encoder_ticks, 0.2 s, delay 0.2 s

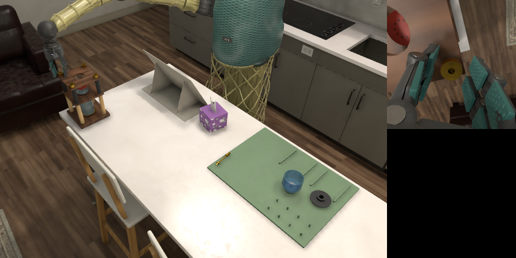R joints 114 42 45 49 123 81 138, 928 -599 288, 0 0 -100, 64 -77 0, 44. Torso joints 763. Base. Camera 1840 762 1250, -63 -38 -67, -52 85 1
3344,2521,2557,2604,3442,2975,3619,44,763,0,0,2048

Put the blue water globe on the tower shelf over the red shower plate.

3355,2517,2558,2604,3442,2987,3614,84,763,0,0,2048
